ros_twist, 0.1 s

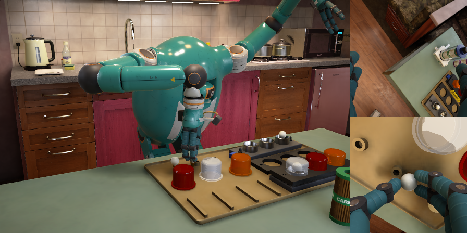R 487 -255 45, 0 0 -100, 63 -78 0, 16, tips 0 -18 146, 12 16 147, -12 15 147. L 397 495 431, 60 19 -78, 65 -68 34, 126, tips 0 75 145, 12 -74 147, -12 -74 147. Base. Camera 1233 -755 418, -83 49 -27, 50 86 1

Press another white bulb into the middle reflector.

right_twist: {linear: {x: 0.000, y: 0.001, z: 0.004}, angular: {x: 0.00, y: 0.00, z: 0.00}}
right_gripper: {position: 0.000}
right_thumb: {thumb_x: 0.000, thumb_y: 0.040, thumb_z: -0.029}
right_index: {index_x: 0.000, index_y: -0.033, index_z: -0.019}
right_middle: {middle_x: 0.000, middle_y: -0.033, middle_z: -0.019}
left_twist: {linear: {x: 0.000, y: 0.000, z: 0.000}, angular: {x: 0.00, y: 0.00, z: 0.00}}
left_gripper: {position: 0.126}
left_thumb: {thumb_x: 0.000, thumb_y: 0.000, thumb_z: 0.000}
left_index: {index_x: 0.000, index_y: 0.000, index_z: 0.000}
left_middle: {middle_x: 0.000, middle_y: 0.000, middle_z: 0.000}
cmd_vel: {linear: {x: 0.000, y: 0.000}, angular: {z: 0.00}}
